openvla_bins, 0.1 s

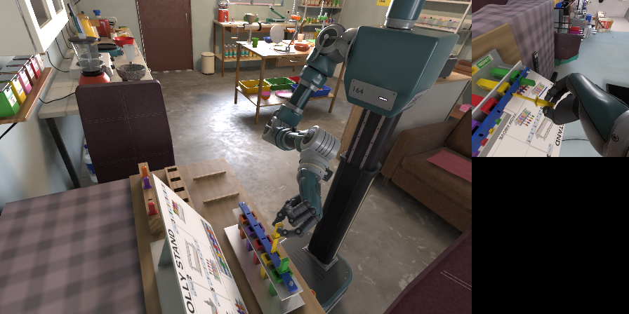R 101 158 556, -77 62 10, 37 58 -73, 8, tips 15 35 124, 22 59 124, 4 59 123, -10 40 66, -21 39 59. Camera 673, 6 -81 -58

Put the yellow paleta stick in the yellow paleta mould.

128 129 129 128 128 128 0 128 128 128 128 128 128 128 128 128 128 128 128 128 128 128
